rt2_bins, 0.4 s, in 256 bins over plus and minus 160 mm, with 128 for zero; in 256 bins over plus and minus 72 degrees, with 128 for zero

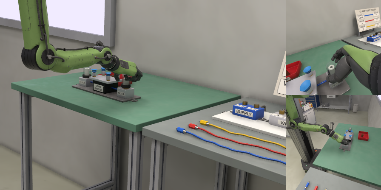R 552 -173 929, 53 46 -71, 73 -68 10, 55, tips 15 11 124, 24 82 126, 6 82 125, -10 41 63. Base. Camera -894 -1442 1354, 75 61 -25, 64 -77 4

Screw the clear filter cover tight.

0 130 129 128 95 157 152 108 128 128 128 128 128 128 128 128 128 128 128 128 128 128 128
